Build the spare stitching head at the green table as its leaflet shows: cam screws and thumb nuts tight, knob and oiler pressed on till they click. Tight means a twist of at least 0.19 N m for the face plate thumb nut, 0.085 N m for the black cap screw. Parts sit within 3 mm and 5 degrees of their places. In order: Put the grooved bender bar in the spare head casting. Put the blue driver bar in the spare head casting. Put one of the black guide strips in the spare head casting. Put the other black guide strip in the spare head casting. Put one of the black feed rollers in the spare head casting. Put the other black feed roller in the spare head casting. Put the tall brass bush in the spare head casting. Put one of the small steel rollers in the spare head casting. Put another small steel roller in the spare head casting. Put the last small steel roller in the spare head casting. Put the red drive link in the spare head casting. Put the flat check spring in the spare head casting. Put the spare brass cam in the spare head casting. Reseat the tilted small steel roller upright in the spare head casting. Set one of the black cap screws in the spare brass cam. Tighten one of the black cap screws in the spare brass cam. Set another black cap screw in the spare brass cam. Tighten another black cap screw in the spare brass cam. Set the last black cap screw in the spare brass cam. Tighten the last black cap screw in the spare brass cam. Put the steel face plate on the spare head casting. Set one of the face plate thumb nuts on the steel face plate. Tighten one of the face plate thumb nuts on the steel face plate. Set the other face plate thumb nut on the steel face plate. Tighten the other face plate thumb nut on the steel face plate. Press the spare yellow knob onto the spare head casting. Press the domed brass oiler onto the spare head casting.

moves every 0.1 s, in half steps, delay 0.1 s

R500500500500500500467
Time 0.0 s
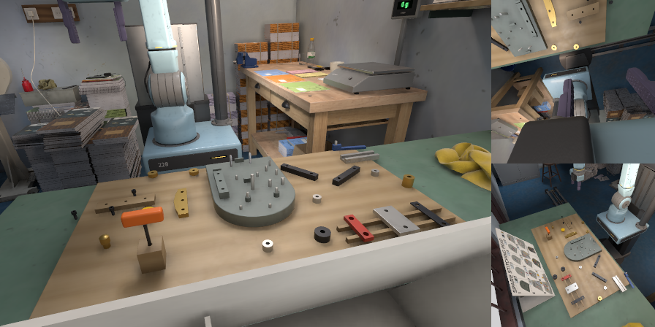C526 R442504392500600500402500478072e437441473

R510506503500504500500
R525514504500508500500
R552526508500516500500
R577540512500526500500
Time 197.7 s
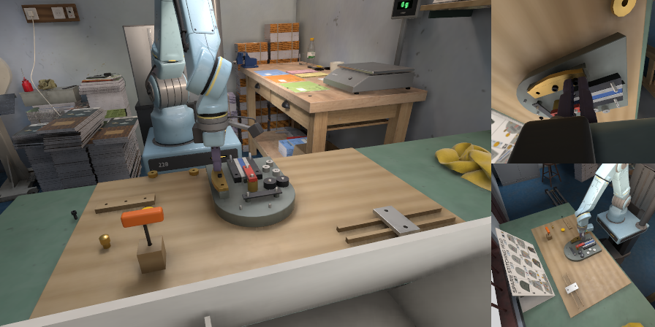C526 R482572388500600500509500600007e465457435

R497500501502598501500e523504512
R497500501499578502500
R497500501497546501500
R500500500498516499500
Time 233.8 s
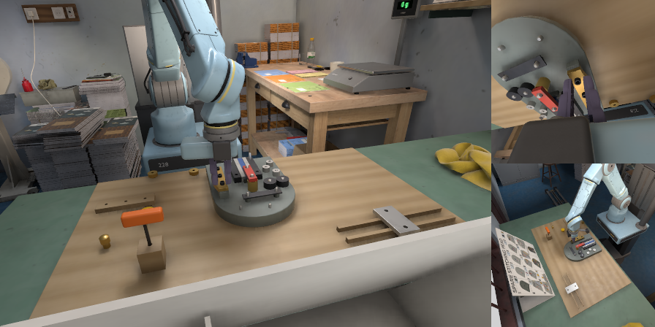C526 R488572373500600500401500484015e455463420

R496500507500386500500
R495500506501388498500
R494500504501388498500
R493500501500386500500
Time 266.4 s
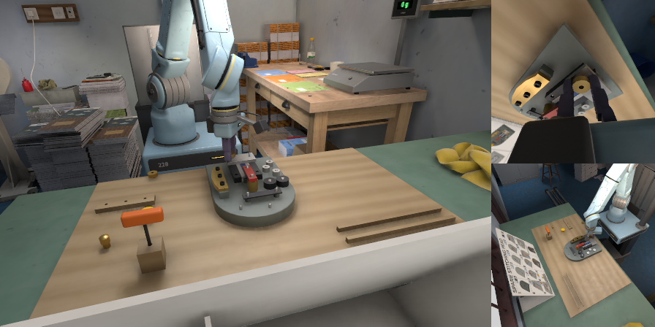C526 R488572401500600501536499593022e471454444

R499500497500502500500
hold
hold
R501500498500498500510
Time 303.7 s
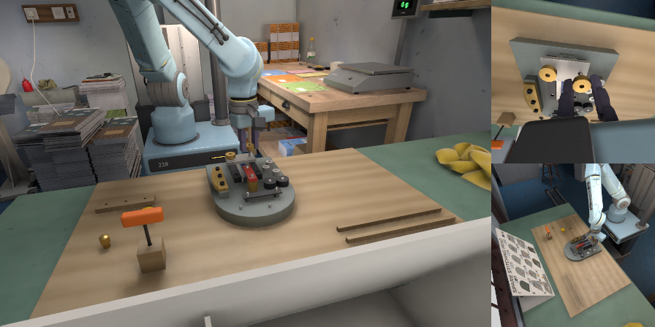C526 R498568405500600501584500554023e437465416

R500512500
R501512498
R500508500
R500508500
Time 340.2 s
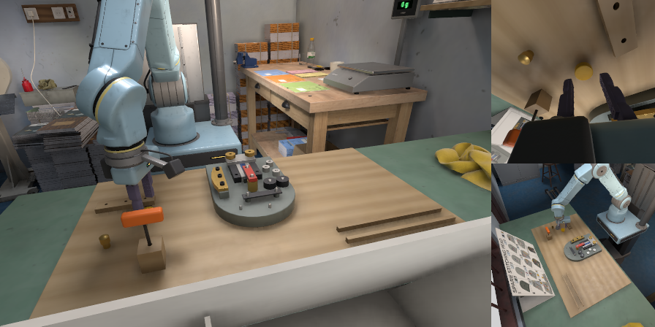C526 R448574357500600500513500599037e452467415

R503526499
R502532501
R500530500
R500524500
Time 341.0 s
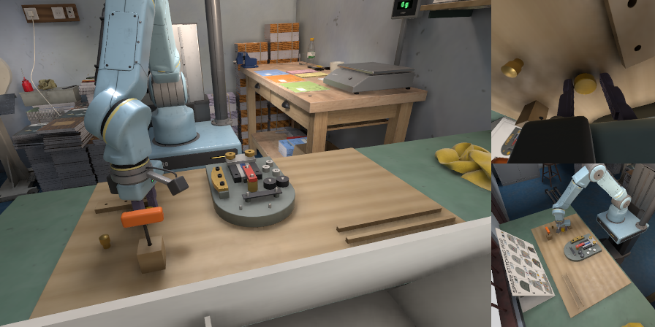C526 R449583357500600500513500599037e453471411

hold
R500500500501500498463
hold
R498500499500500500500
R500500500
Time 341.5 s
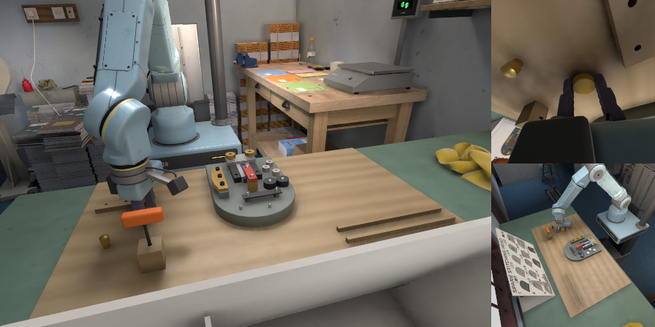C526 R449583357500600500513500599029e452471411

R502498501
R504490502
R511480501500504500500
R537468498500514500500
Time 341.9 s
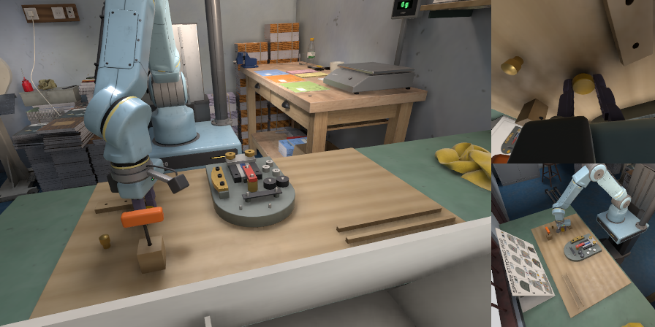C526 R449581357500600500513500599028e452470411

R566462497500524500500
R593460497500530500500
R606460499500536500500
R611470497500538500500
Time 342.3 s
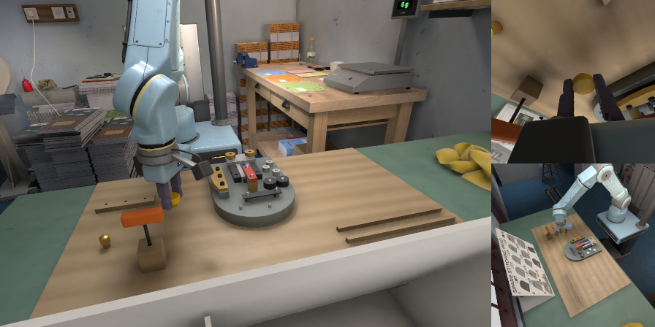C526 R465573356500600500532500595028e461468416

R613480498500538500500
R615492497500540500500e564522514
R614498499500540500500
R606504499500536500500
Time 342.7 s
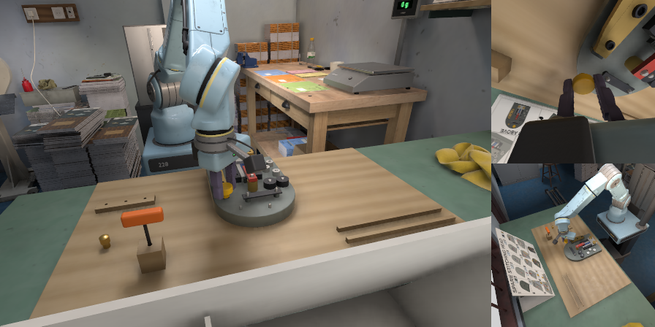C526 R490569356500600501559500581028e476471421

R592510499500530500500
R559514498500520500500
R527516500498510499500
R507510499
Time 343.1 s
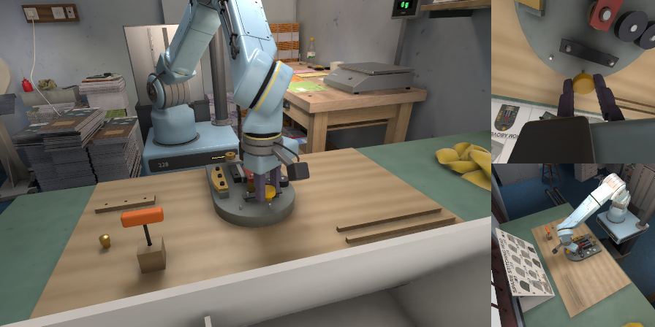C526 R506571356499600501573500568028e488478422

hold
hold
hold
R500504500
R500510500
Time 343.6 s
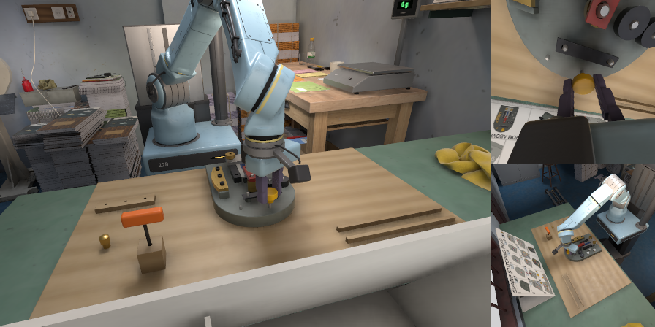C526 R507572356500600500574500568028e489478422

R500512500
R500510500
R500510500
R500510500
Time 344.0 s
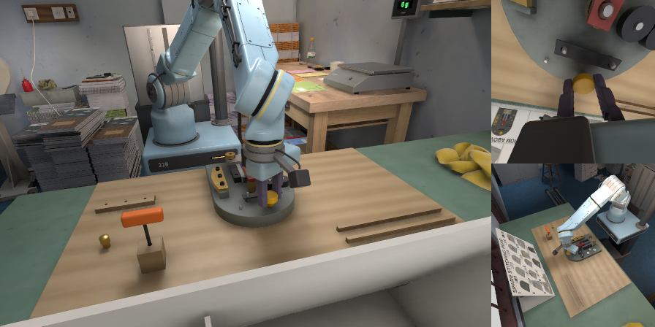C526 R507574356500600500574500568028e489479422

R500506500
hold
hold
R500506500
R500510500
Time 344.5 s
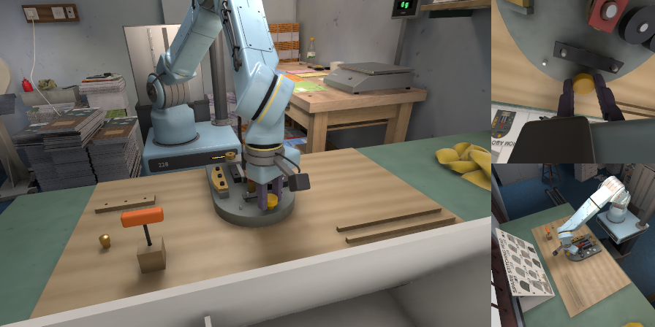C526 R507576356500600500574500568028e490480421

R500514500
R500518500
R500522500
R500522500
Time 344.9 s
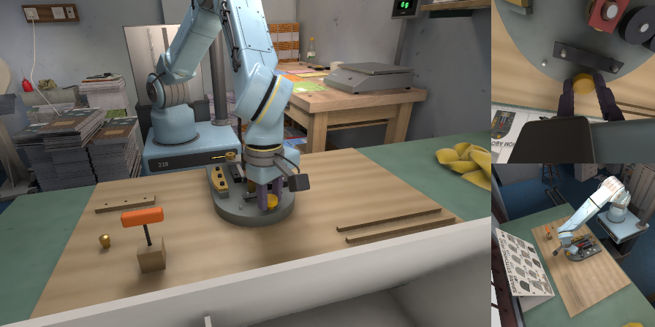C526 R507576356500600500574500568028e489480421

hold
hold
R500508500
R500496500
R500494500
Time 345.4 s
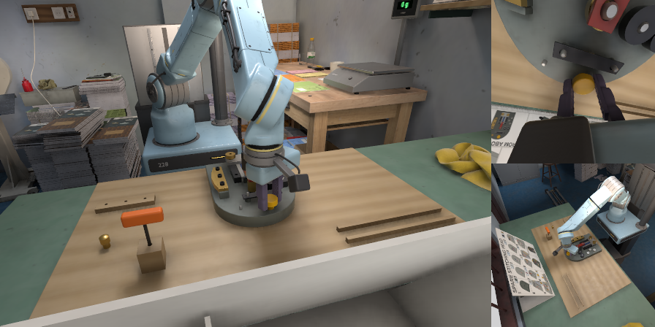C526 R507576356500600500574500568028e490480421

hold
hold
R500494500500500500510
R500494500500500500507
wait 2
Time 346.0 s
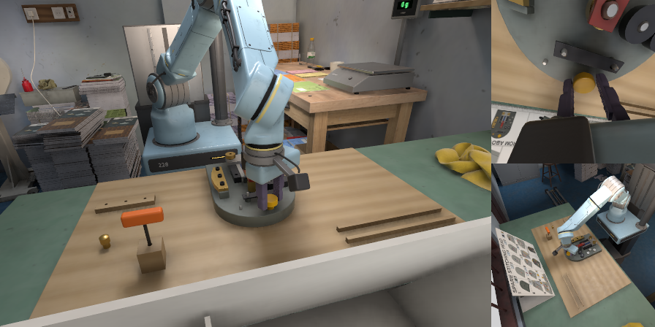C526 R507575356500600500574500568035e489480421

hold
hold
R500492500
R496480498
R488468496
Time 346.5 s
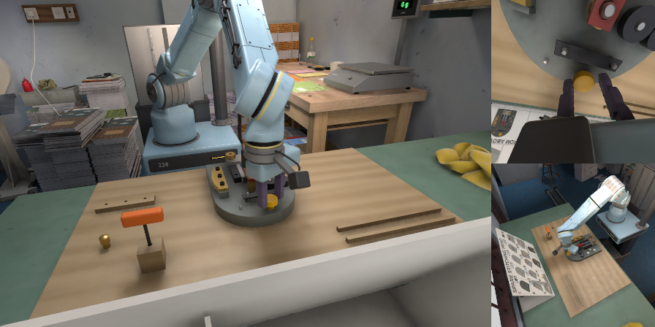C526 R507574356500600500574500568035e489480422

R474464494
R445472488
R417486483
R399500479
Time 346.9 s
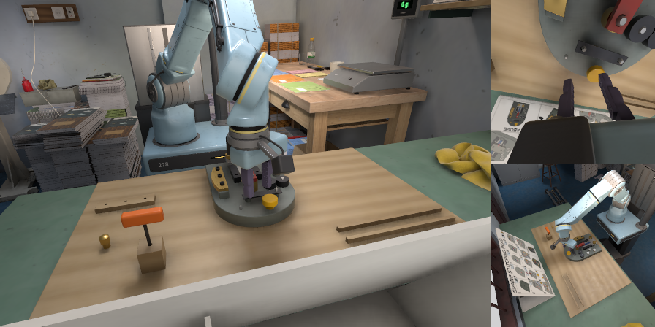C526 R498568354500600500574500568035e485475423

R394504479
R390506479
R391506477
R391506477e441498470
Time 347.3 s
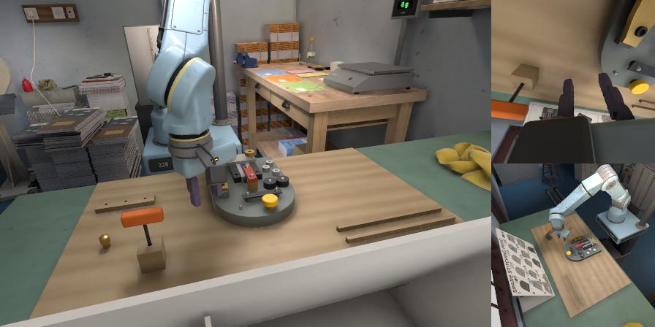C526 R475568349500600500574500568035e474473418

R391506477e441500470
R391506477e443504471
R394508479
R399512479
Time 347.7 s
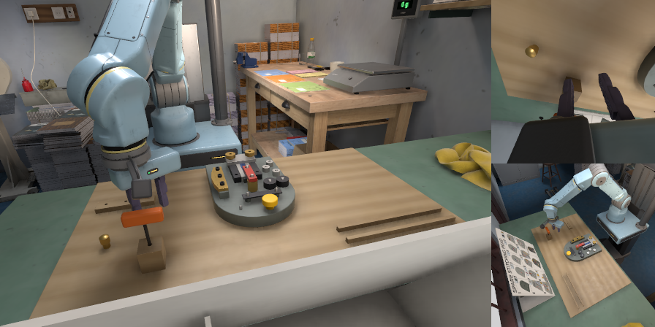C526 R451570344500600500574500568035e462473412

R411516480
R441516488
R469512496
R489508499
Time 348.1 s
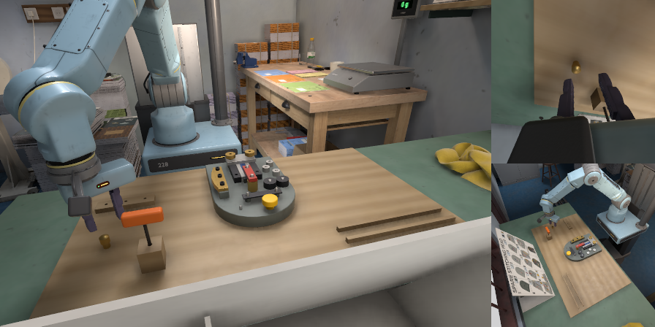C526 R435573341501600500573499568035e452476406

hold
hold
hold
R501500498500500500488
hold
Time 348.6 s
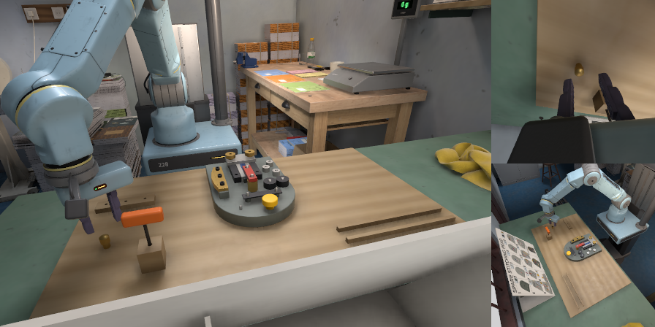C526 R434574341500600500574500568035e451476405

R500500500
hold
R500506500
R502522501
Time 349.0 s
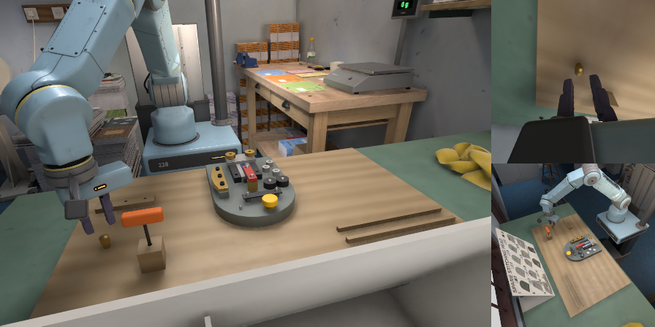C526 R434574341500600500573500568023e451477405

R502532501
R500534500
R499528502
R502522501
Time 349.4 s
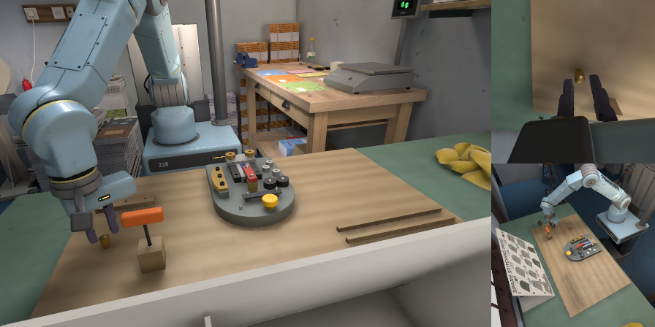C526 R434579341500600500574500568023e452479403

R502512501
hold
hold
hold
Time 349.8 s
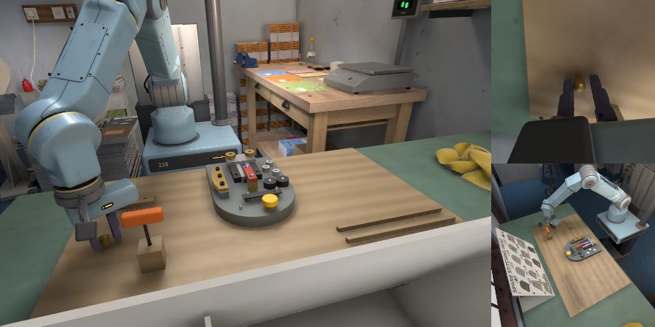C526 R435582341500600500574500568023e452481402

R500500500500500500477
hold
hold
hold
hold
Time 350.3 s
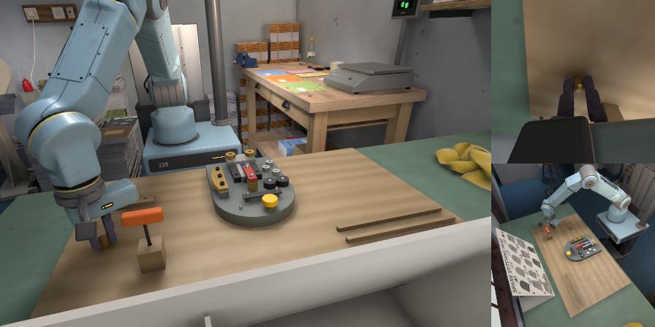C526 R435582341500600500574500568015e452481402

hold
R502494501
R504484502
R523470507500504500500
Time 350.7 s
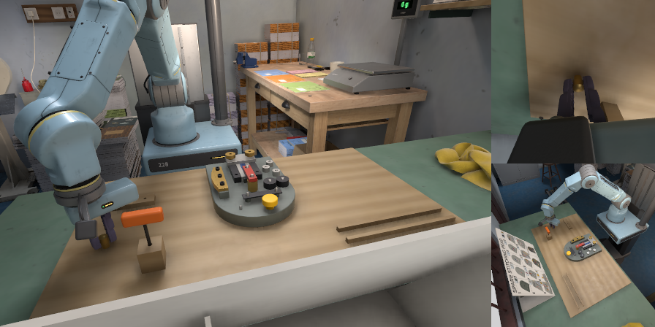C526 R435582341500600500574500568014e452480402

R554458513500510500500
R581460521502514501500
R601474526502518501500
R612486531500520500500
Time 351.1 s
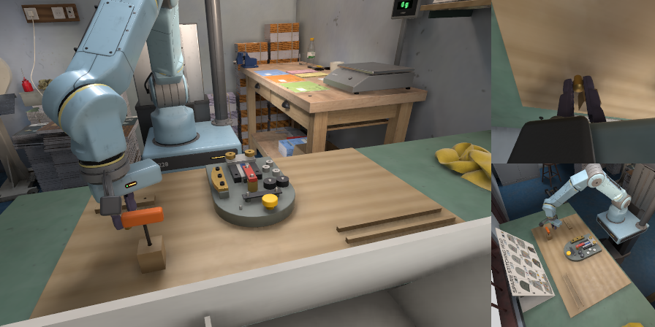C526 R448574345500600501579499562014e459476408

R615488533500518500500e563488540
R616488531500518500500e561492539
R614488530500520500500e561498539
R612490531500520500500e561502539
